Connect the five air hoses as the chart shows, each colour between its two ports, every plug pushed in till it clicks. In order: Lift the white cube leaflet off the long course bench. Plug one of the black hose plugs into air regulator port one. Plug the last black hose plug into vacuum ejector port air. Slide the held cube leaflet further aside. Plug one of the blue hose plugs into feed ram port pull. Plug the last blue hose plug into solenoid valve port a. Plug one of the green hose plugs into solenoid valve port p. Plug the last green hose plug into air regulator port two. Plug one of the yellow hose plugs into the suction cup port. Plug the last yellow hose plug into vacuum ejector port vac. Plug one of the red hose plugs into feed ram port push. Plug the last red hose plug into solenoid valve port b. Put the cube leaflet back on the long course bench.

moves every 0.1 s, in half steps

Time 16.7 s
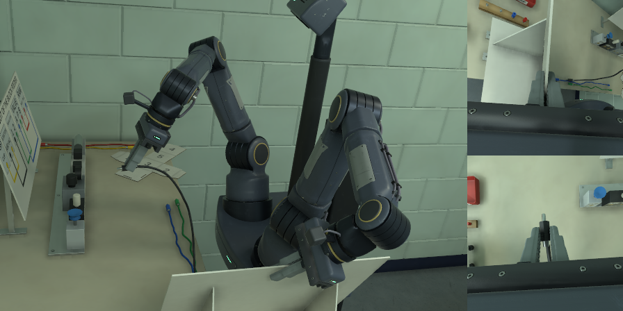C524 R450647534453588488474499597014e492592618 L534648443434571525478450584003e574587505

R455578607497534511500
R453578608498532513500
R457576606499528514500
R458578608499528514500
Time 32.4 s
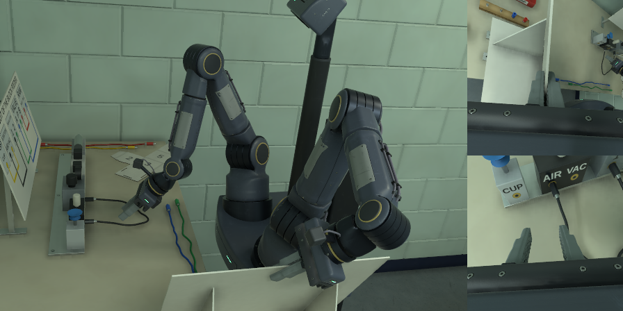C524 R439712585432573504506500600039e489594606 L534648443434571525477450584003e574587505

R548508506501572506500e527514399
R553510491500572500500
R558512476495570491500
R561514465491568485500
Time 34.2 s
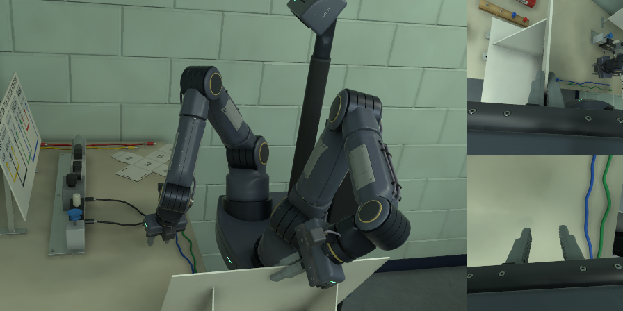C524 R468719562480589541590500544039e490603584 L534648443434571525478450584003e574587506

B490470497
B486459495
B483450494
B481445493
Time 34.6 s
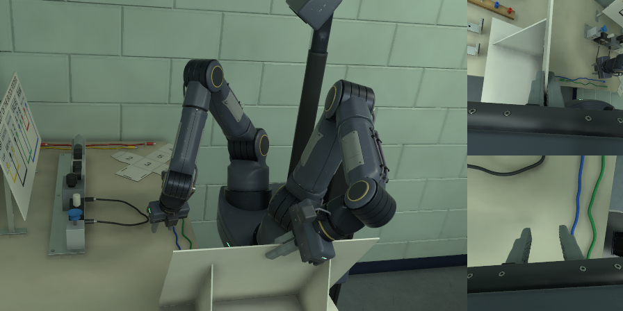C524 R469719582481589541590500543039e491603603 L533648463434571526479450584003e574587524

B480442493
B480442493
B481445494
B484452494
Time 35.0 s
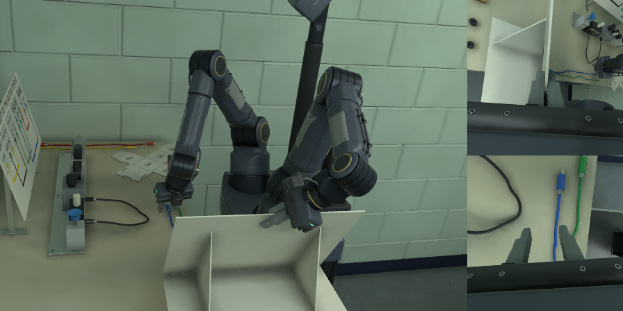C524 R470719610481589541591500541039e492603630 L531648490435571527481450585003e574587550

B487460495
R500498500 B491472497
B495484498
hold
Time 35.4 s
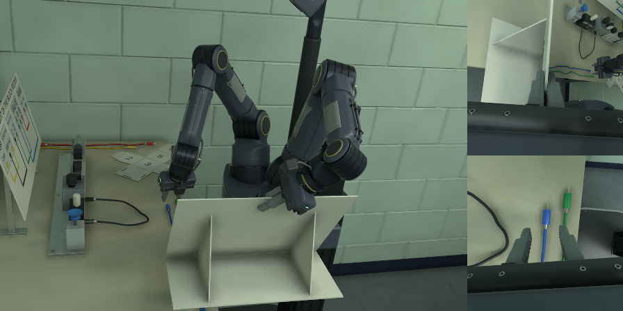C524 R471718625482589541592500540039e493603645 L531648504435571527481450585003e573587563

hold
hold
hold
hold
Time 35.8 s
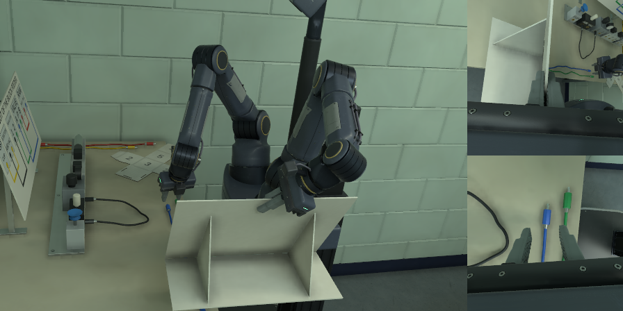C524 R471719625482589542592500540039e493603645 L531648503435571528482450585003e573587563

R498518515500500500496
R495538526500502500500
R494548532
R493548530498502501500
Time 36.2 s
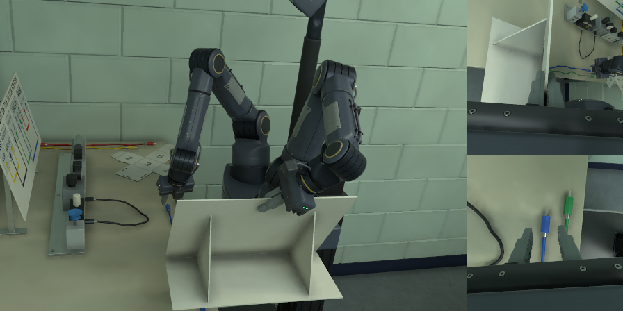C524 R470725629482589542592500539035e491606643 L531648504435571528482450585003e573587563

R495542522
R498530513
R500516507
R500504504
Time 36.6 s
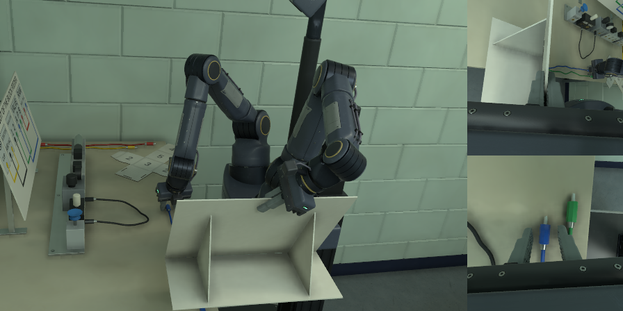C524 R468733632482589542592500539035e488610640 L531648504435571528481450585003e573587563

hold
R502498503500500500465
R501498502
hold
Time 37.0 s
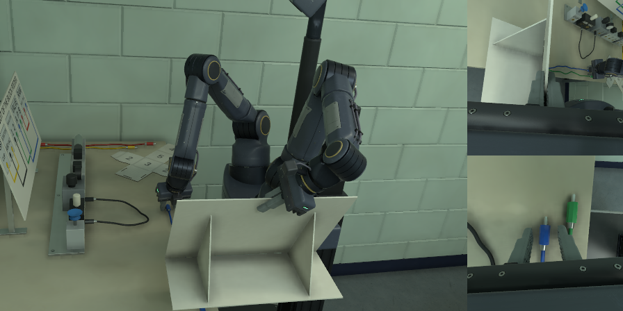C524 R468733632482589542592500539029e488610640 L531648504435571528482450585003e573587563

hold
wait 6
R502500503
hold
hold
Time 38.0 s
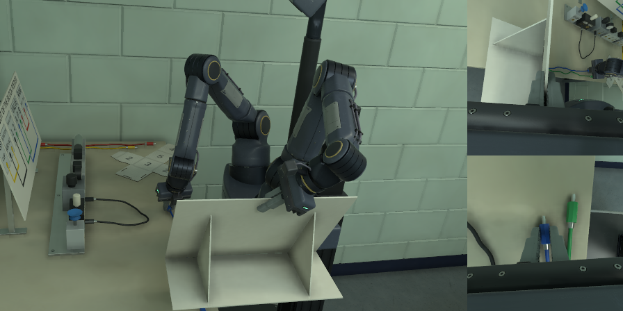C524 R468733632482589542592500539014e488610640 L531648504435571528482450585003e573587563

R493476511
R479448522
R458432539
R441430557
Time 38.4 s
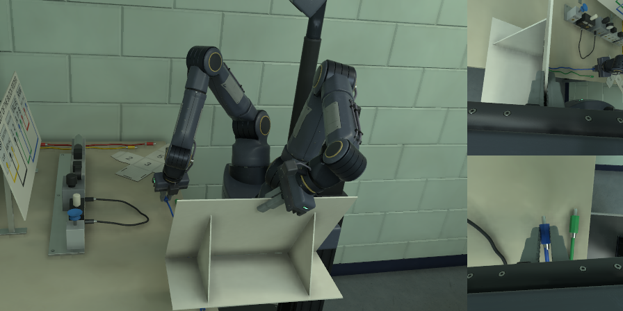C524 R464723637482589541592500539014e489604650 L531648504435571528482450585003e574587563

R424438572
R414450578
R409460581
R408466584
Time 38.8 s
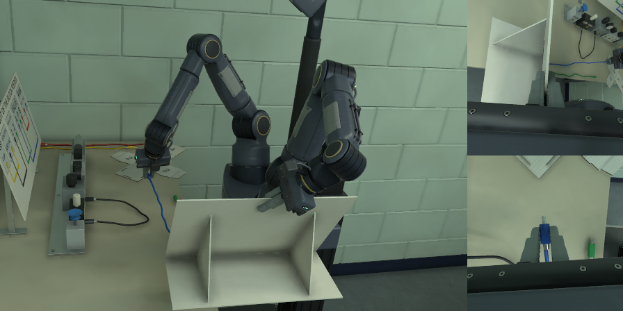C524 R445712652483589542592500539014e487599666 L531648504435571528482450585003e573587563

R407470590
R410474590501498502500
R415482592501488502500
R421490593499472503500
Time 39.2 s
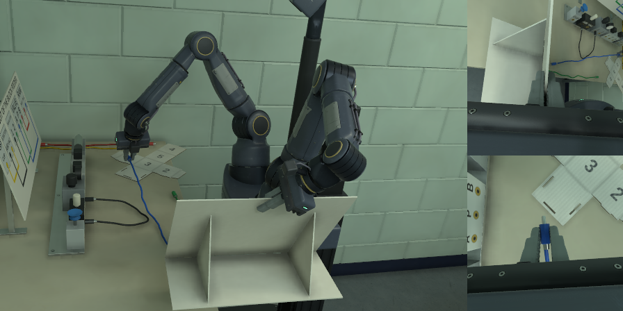C524 R425707672481589541591499542014e484600678 L530648504435571528482450585003e573587563

R432496588498454501500
R442502585500438500500
R451510581501432502500
R457518580499430503500
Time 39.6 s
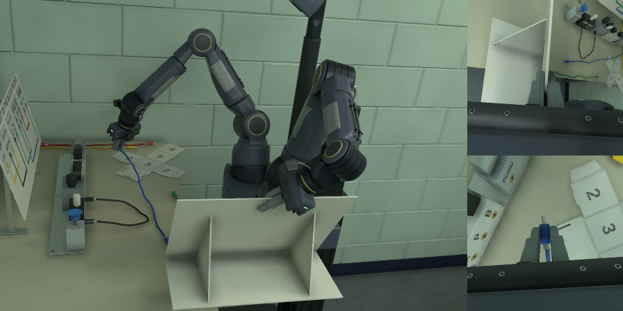C524 R411708691466589530566499576014e484601692 L531648504435571528482450585003e573587563

R462522580498430501500
R469524575498434501500
R470528574498434501500
R471530572500436500500
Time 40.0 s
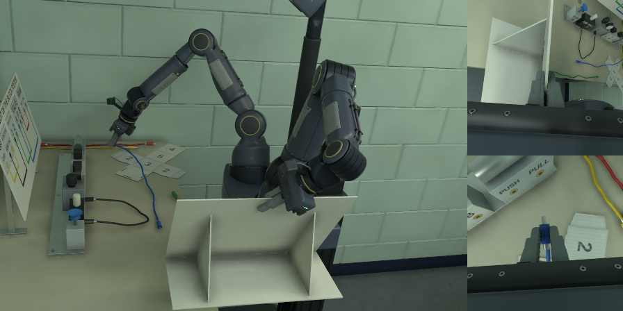C524 R403713708456589509520500598014e485607713 L531648504435571528482450585003e573587563

R470540558500440500500
R466554544498438501500
R462550523499454503500
R459530502499478503500
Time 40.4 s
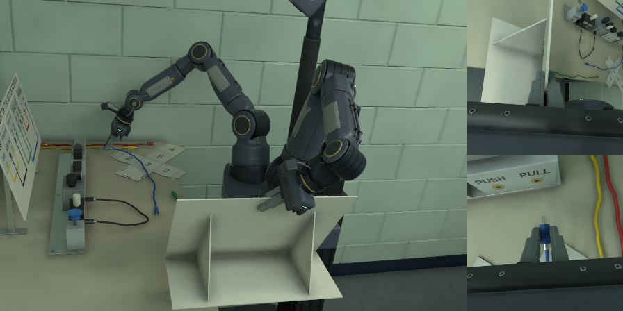C524 R395724718456589490479500598014e484625734 L530648504435571528482450585003e573587563

R468512489
hold
hold
hold
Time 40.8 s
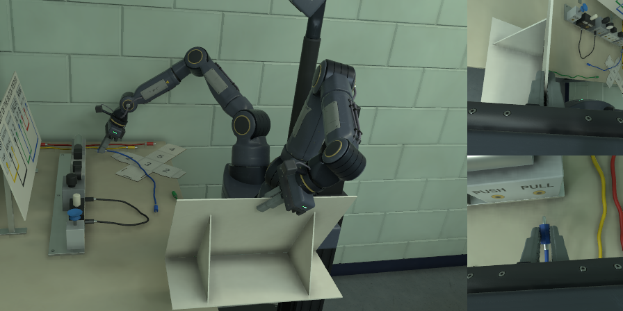C524 R391725717456589489476500597014e481629734 L530648504435571528482450585003e573587563

hold
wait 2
R501498497
hold
hold
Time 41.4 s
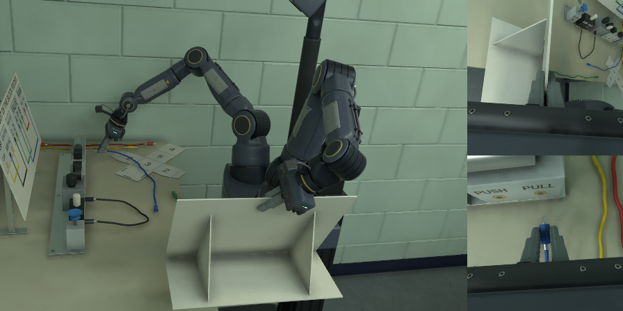C524 R391725716456589489476500597014e481629734 L530648504435571528481450585003e573587563

R500498500
R488498496
R475498490
R470498490
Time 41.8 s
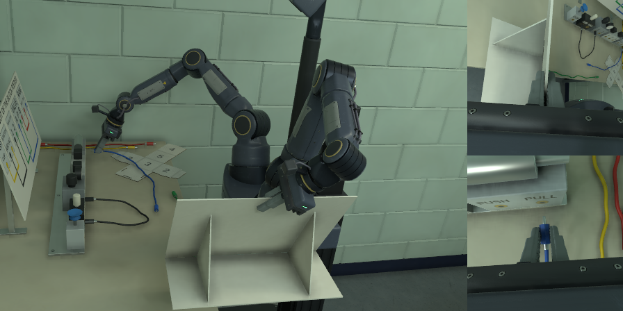C524 R387725715456589489476500597014e479631733 L530648504435571528481450585003e573587563

R475498494
R481498495
R484498496
R481498495
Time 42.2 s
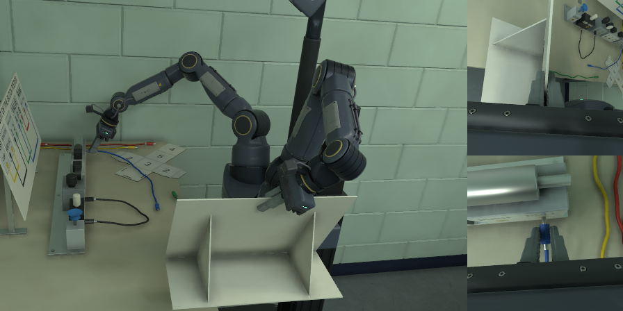C524 R383725714456589489476500597014e476634732 L531648504435571528482450585003e573587563

R482498494
R478498495
R476498496
R476500496
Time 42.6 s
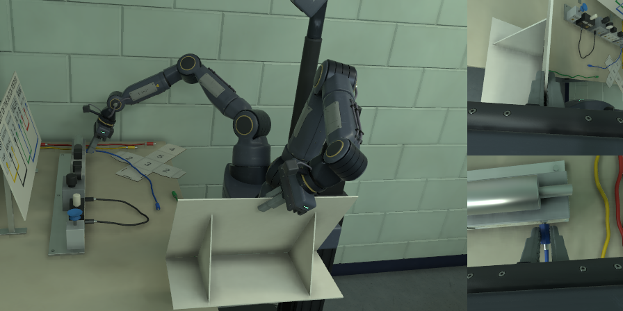C524 R380725713457590489476500597014e474636731 L531648504435571528482450585003e573587563

R482500497
R496498500
R507498503
hold
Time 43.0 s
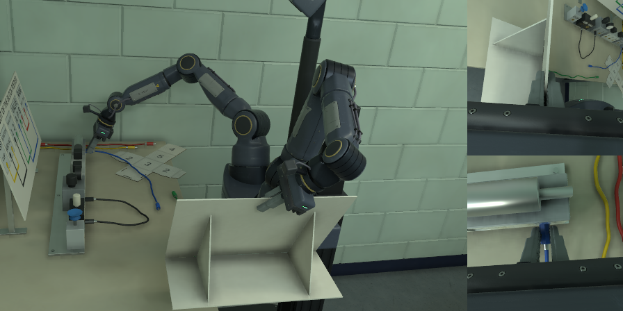C524 R380725713456589489476500597014e474636731 L530648504435571528481450585003e573587563

R505498501
R505498501
hold
R505498501500500500512
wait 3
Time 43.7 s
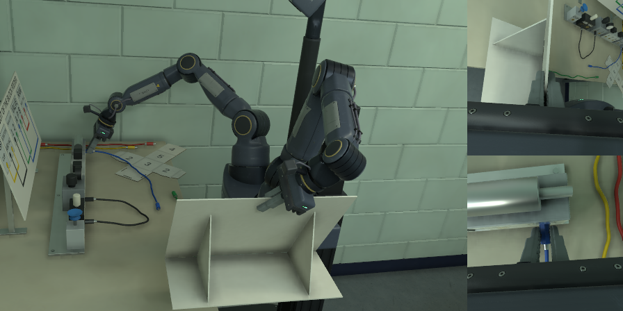C524 R380725713455589489476500597018e474635731 L530648504435571528481450585003e573587563

hold
hold
R504494500500498500508
R518472503
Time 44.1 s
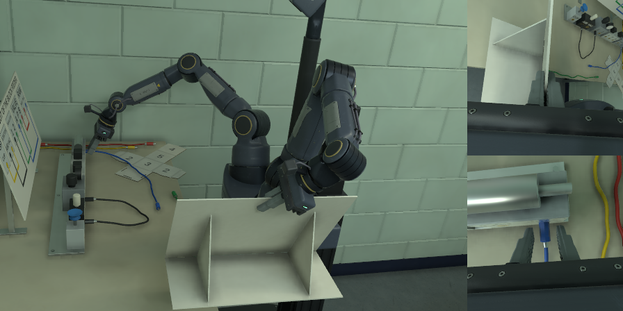C524 R381725714456589489476500597034e475635731 L530648504435571528481450585003e573587563

R538448500500496500500
R561436481500478500500
R582436457500460500500e562448521
R589456431499448498500e555460518
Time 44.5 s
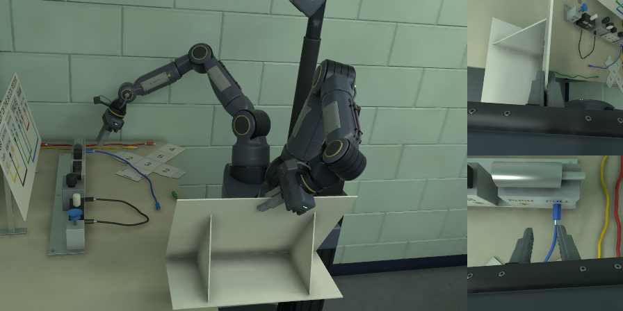C524 R393713710458589482461500592034e486624735 L531648504435571528482450585003e573587563

R592480409501440497500
R589496401499440498500
R589500396499440498500
R589502396500440500500
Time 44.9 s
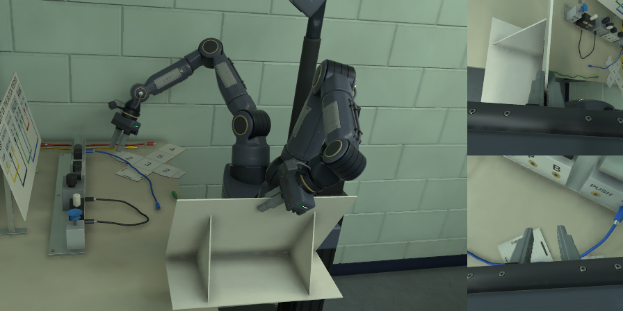C524 R413710689470589467425500566034e493621737 L530648504435571528481450585003e573587563

R591502395500438500500
R592500397499438498500
R589502401499440498500
R591502400499440498500
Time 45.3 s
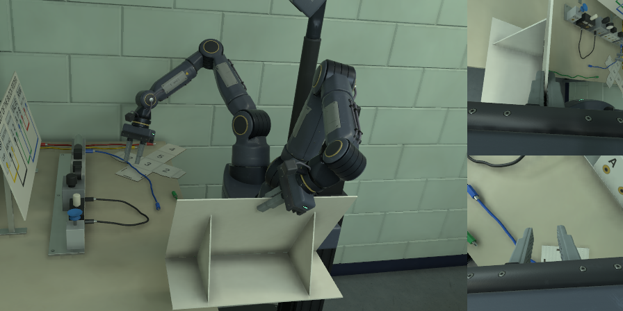C524 R432711666488590457403500526034e491622738 L530648504435571528481450585003e573587563

R589504404500442500500
R587512405500442500500e453516473
R581522413500446500500
R566530432499460498500
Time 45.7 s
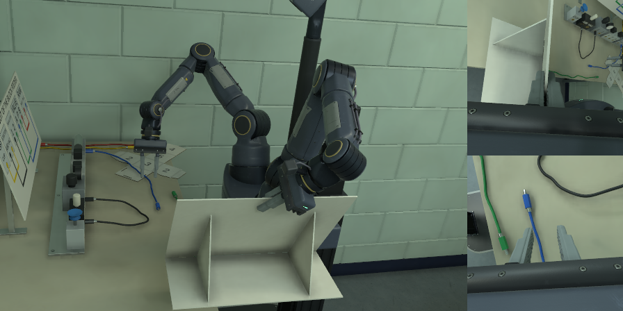C524 R451714646507590456401499483034e482626732 L531648504435571528481450585003e573587563

R546530453499476498500
R525518475500488500500
R511506491
hold
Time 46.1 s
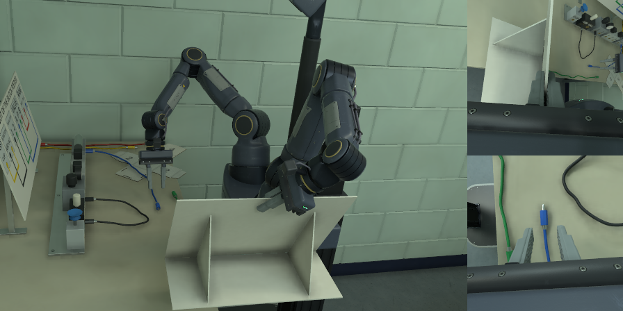C524 R457718639513590458404500471034e476629728 L530648504435571528482450585003e573587563

hold
hold
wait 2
R500498504
hold
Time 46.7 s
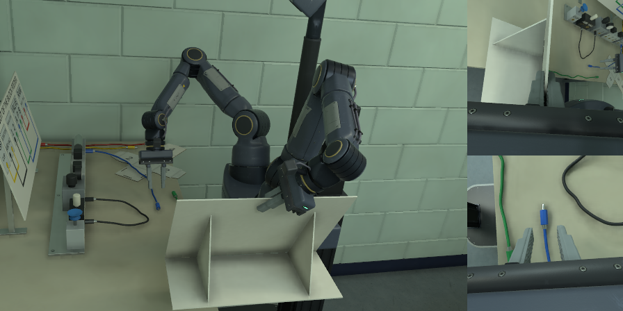C524 R457718640513590458404500472034e476629728 L530648504435571528481450585003e573587563

R501500502
hold
hold
R508516490500502500497
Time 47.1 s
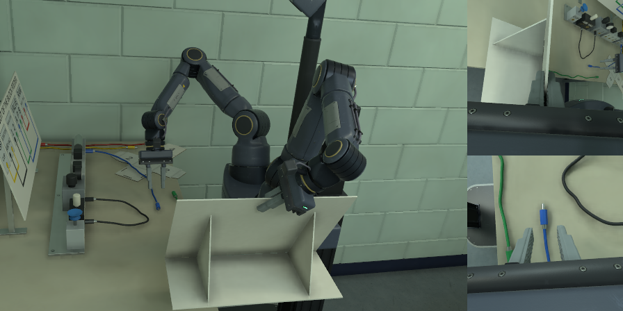C524 R457719639512590458404500472034e476629728 L530648504435571528481450585003e573587563

R513536478500504500500
R512546474500504500500
R510546478500504500500
R508540483
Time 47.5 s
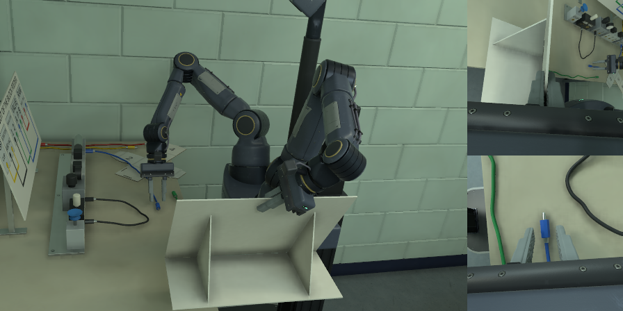C524 R459729634512590457403500475031e470633723 L530648504435571528481450585003e573587563

R505530490
R502514496
hold
hold
R501498502498500501469
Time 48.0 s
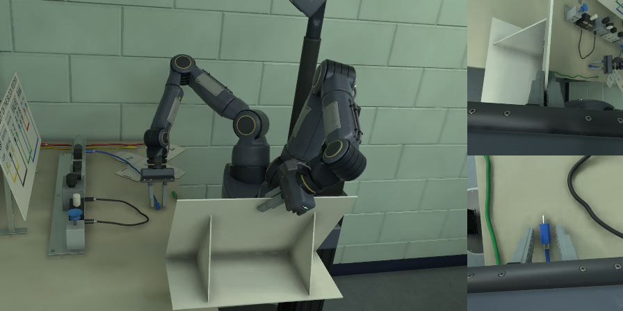C524 R460732633511590457403500475031e467635720 L531648504435571528482450585003e573587563

hold
R503498501500500500500
R503498501
hold
